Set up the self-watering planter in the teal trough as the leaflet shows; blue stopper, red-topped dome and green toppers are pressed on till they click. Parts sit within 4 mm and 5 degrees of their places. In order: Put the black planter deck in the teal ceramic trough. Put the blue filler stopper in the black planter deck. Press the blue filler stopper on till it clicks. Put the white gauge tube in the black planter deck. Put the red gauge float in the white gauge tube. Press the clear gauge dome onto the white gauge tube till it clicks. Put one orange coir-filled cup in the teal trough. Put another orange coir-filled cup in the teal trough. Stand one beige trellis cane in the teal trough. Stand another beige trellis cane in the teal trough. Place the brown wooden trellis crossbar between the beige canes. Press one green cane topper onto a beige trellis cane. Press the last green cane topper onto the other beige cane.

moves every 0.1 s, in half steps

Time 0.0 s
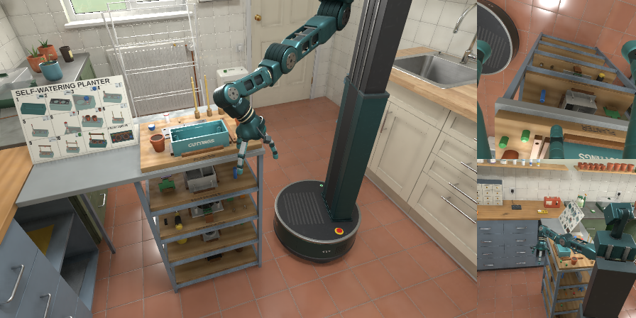C537 R505641443500600500400500499148t500416653i573542653m427542653e533572489

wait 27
R500498500
R500486500e500486500
R500470500e500470500
R500454500e501466502
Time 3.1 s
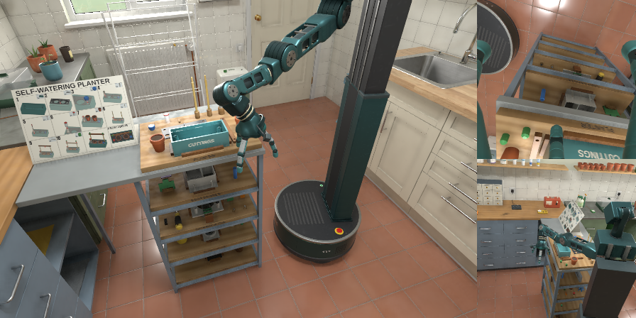C537 R505638442500600500400500499148t500416653i573542653m427542653e533569489

R501448502e500458500
R501446502e500450500
R501454502e500454500
R501472502e500460500
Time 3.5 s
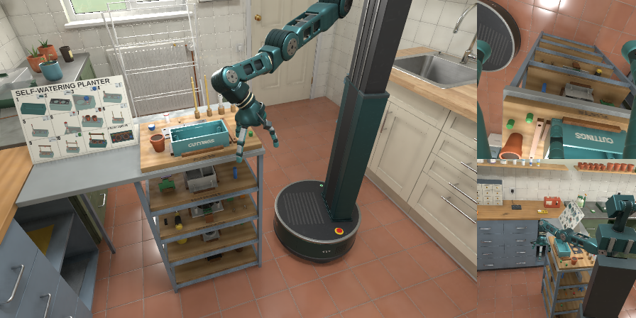C537 R505627442500600500400500499148t500416653i573542653m427542653e533560489

hold
hold
hold
hold
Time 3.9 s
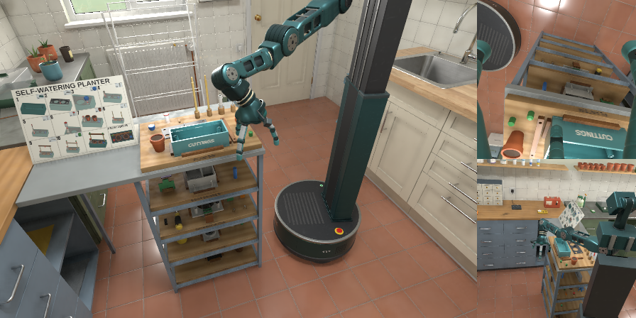C537 R505626443500600500400500499148t500416653i573542653m427542653e533557489

hold
R500498500
hold
hold
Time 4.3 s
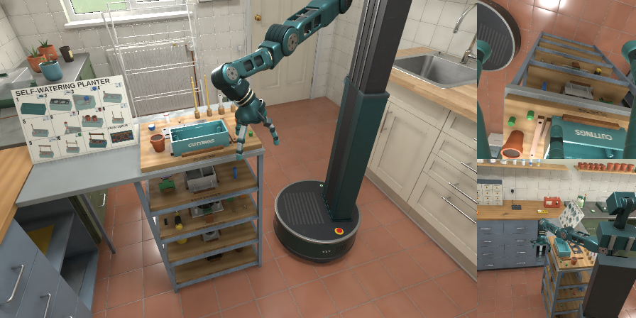C537 R505626443500600500400500499148t500416653i573542653m427542653e533557489

hold
hold
hold
hold
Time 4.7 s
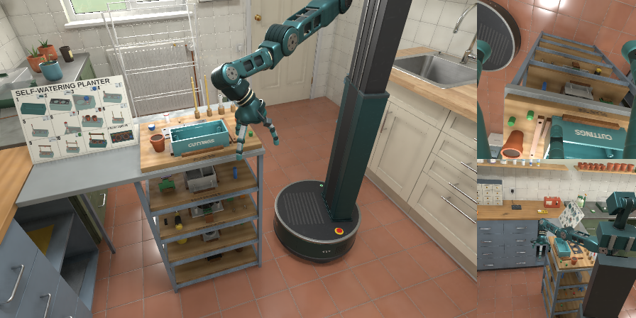C537 R505626443500600500400500499148t500416653i573542653m427542653e533557489

hold
hold
hold
hold
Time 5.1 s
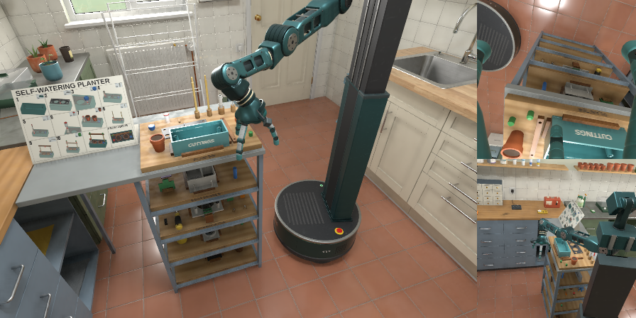C537 R505626443500600500400500499148t500416653i573542653m427542653e533557489

hold
hold
hold
hold
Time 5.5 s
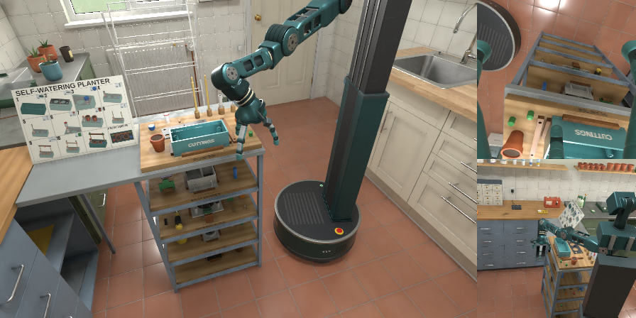C537 R505626443500600500400500499148t500416653i573542653m427542653e533557489

hold
hold
hold
hold
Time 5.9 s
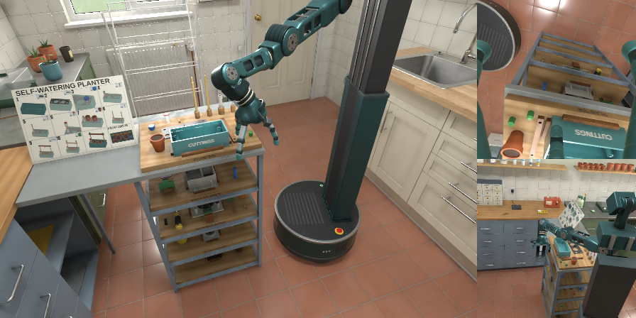C537 R505626443500600500400500499148t500416653i573542653m427542653e533557489

hold
hold
hold
hold
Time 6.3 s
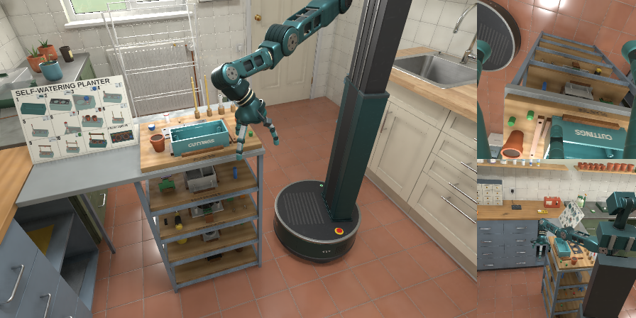C537 R505626443500600500400500499148t500416653i573542653m427542653e533557489

hold
hold
hold
R497500502500502500500
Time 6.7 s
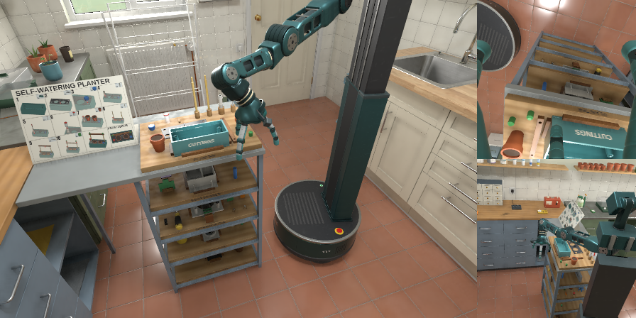C537 R505626443500600500400500499148t500416653i573542653m427542653e533557489

R489500505501506502500
R479502512501510504500e492516510
R468502520501516504500e491526519
R456506528499524506500e487534526
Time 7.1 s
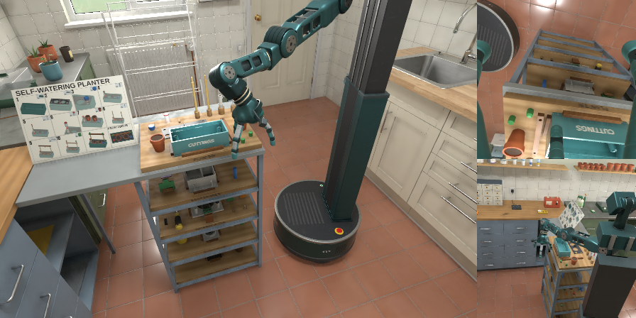C537 R501627445498600501400498505148t500416653i573542653m427542653e532559491

R446504535500530507500
R442504543501536509500
R437502554501540509500
R435502565500544510500
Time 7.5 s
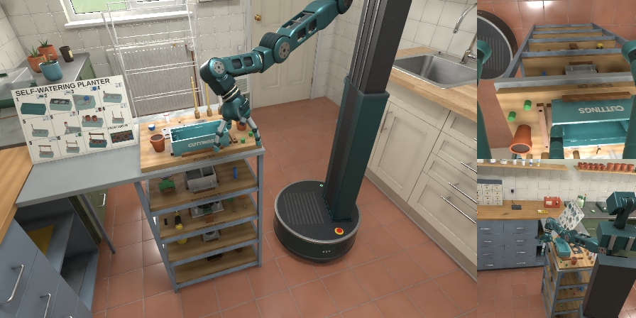C537 R489627453493600502405492529148t500416653i573542653m427542653e528566498

R435502575500550510500
R441500583500554510500
R445496589499556508500
R456496597497556507500
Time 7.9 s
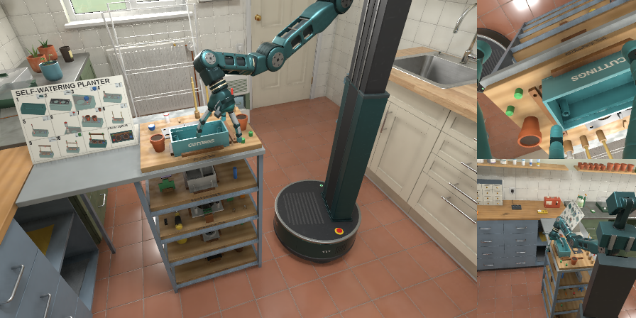C537 R477627470488599505423487562148t500416653i573542653m427542653e527577510

R465494603496558505500
R474492606495560506500
R484490606493560505500
R496490603492558503500
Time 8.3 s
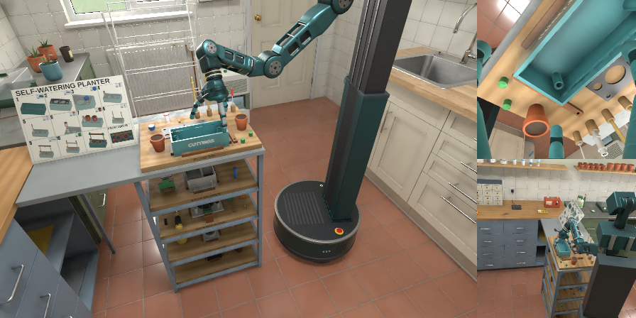C537 R471625491487599507456488589148t500416653i573542653m427542653e528589524

R506488599492556503500
R514486590491554504500
R521484583490550502500
R528486575488546501500
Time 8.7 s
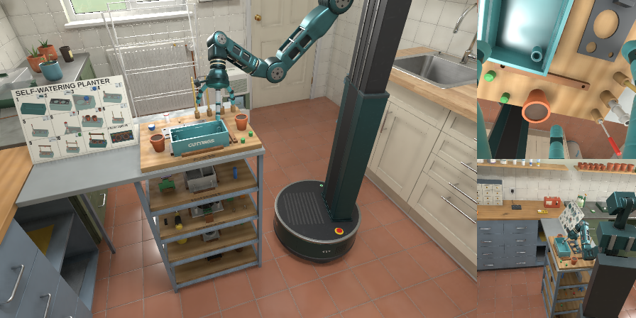C537 R473623510487599504493495600148t500416653i573542653m427542653e534599536

R530486567490542500500
R531488559490538500500
R529488548491532501500
R528490539493526500500
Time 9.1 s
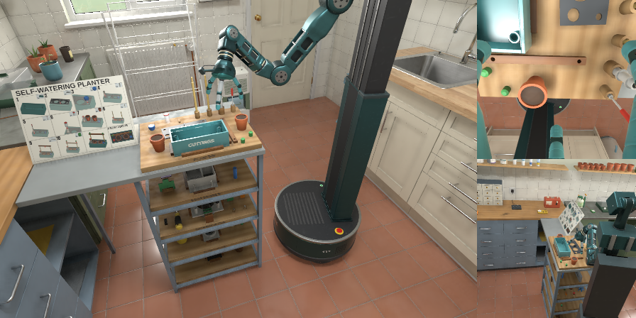C537 R479620522487599500520503598148t500416653i573542653m427542653e541605544

R525490529493522500500
R519492521496516501500
R512496514497510500500
R505498507
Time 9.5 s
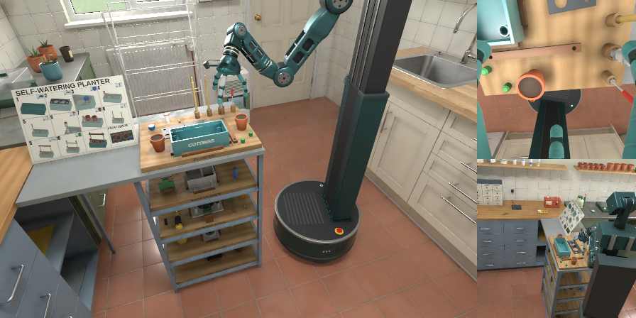C537 R483618527486599498532507595148t500416653i573542653m427542653e544608546

R501500502500502500500
hold
hold
hold
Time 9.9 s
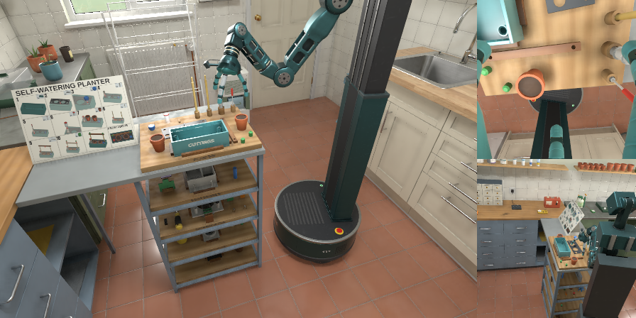C537 R483618527486599498533507594148t500416653i573542653m427542653e545608547

B500500501
B500500505
B500500512
B500500520
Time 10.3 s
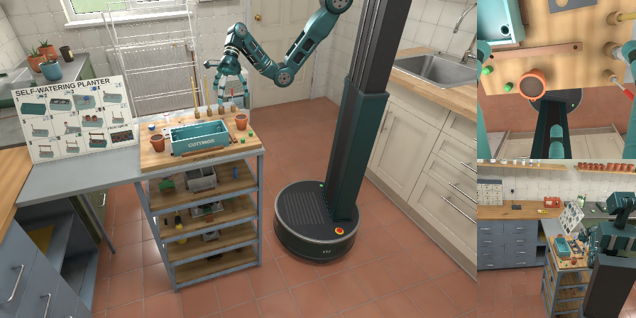C537 R484618526486599497531507595148t500416653i573542653m427542653e545608546

B500500528
R500500497 B500500536
B500500543
B500500549
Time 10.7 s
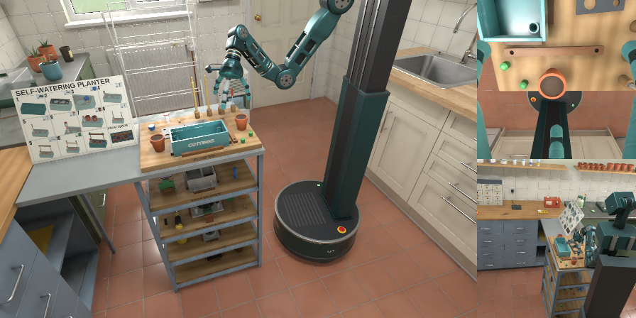C537 R486618513487599496522507597148t500416653i573542653m427542653e545608539

B500500555
R502500499 B500500562
B500500568
B500500573
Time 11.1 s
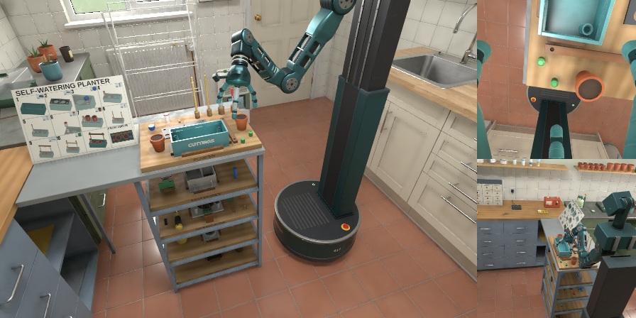C537 R494618492487599494505507600148t500416653i573542653m427542653e548608528

B500500576
B500500580
B500500583
B500500587
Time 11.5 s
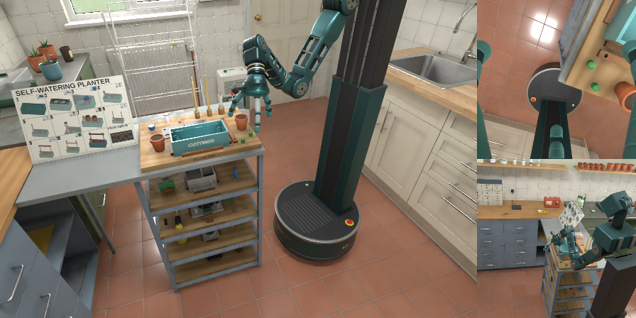C537 R510618467489599491483507598148t500416653i573542653m427542653e554608514

R502500499 B500500588
B500500589
B500500589
B500500590
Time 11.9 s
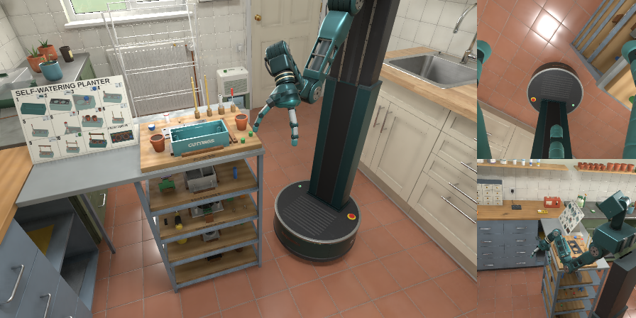C537 R533618444492599489459507591148t500416653i573542653m427542653e564608501

B500500589
B500500587
B500500584
B500500581
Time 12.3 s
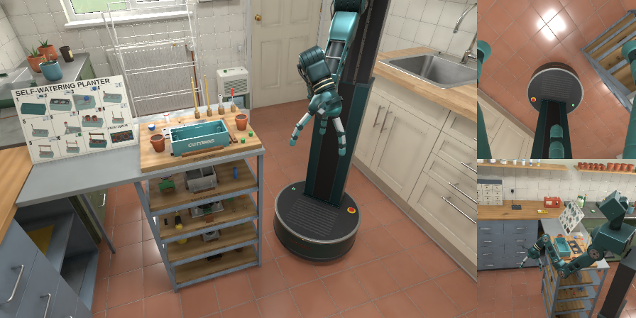C537 R561618428494599487438507578148t500416653i573542653m427542653e578608491

B500500578
B500500573
B500500568
B500500562
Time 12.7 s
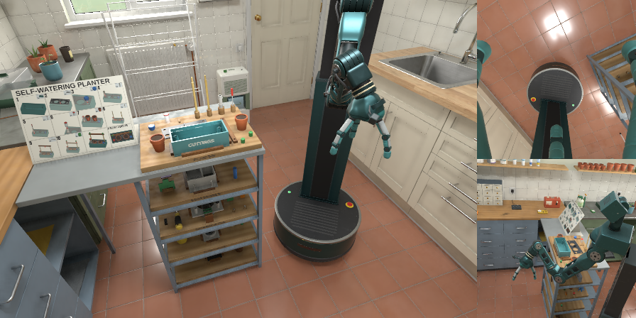C537 R588618421497599486423507563148t500416653i573542653m427542653e590608485

R497500500 B500500557
B500500551
B500500543
B500500536
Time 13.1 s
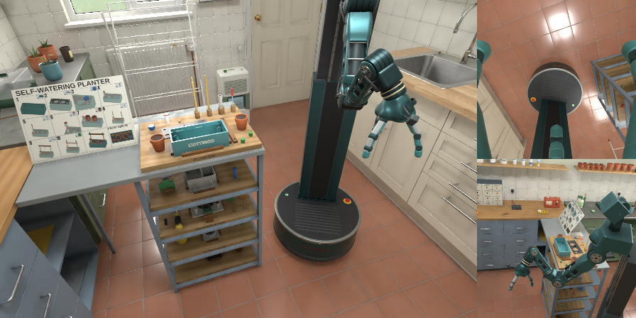C537 R607618418499599486414507551148t500416653i573542653m427542653e600608483

R498498501 B500500529
B500500521
B500500513
R497500500
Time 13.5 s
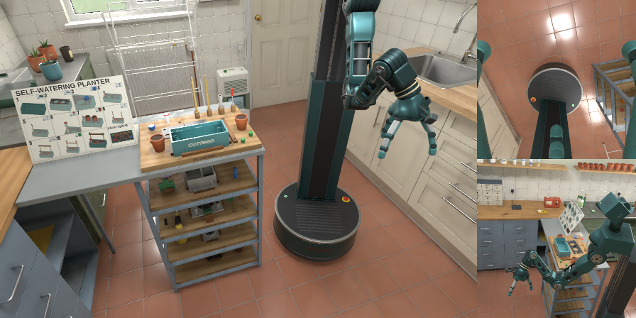C537 R615618418500599486411507545148t500416653i573542653m427542653e604608482

B505500501
B514500499
B525500499
B534500499
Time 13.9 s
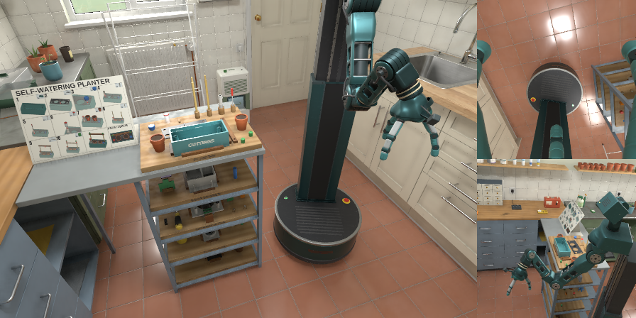C537 R614617415500599485411507545148t500416653i573542653m427542653e603608477

B543500499
B551500499
B559500499
B565500499
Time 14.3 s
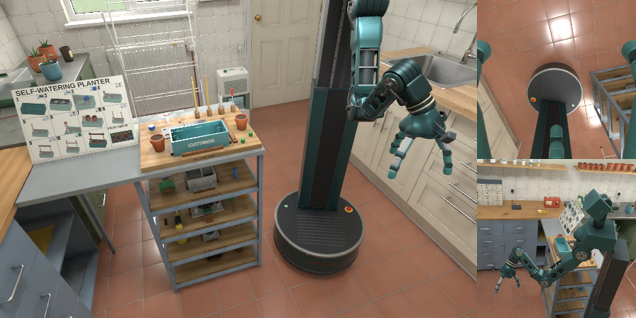C537 R612618394500599486411507545148t500416653i573542653m427542653e601608457

B569500499
B572500499
B573500499
B572500499
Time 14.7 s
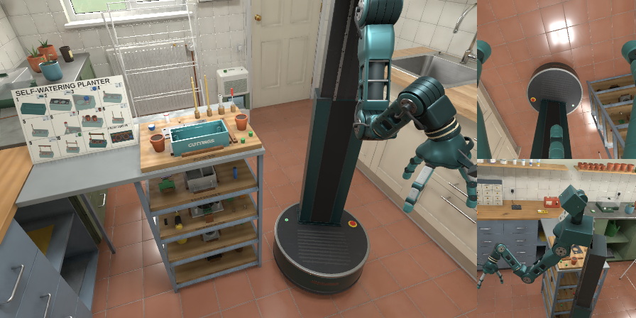C537 R608618365500599486411507545148t500416653i573542653m427542653e597608428

B571500499
B567500499
B562500499
B556500499
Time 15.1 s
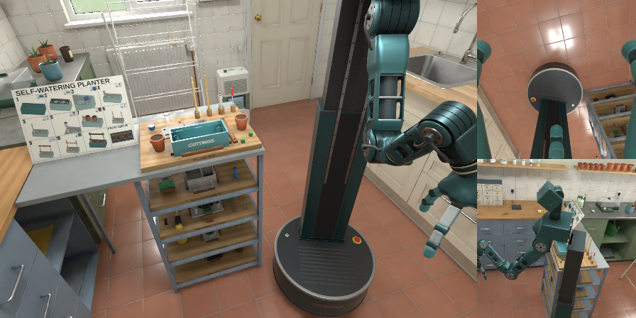C537 R604618337500599486411507545148t500416653i573542653m427542653e593608401

B549500499
B541500500
B531500500
B521500500
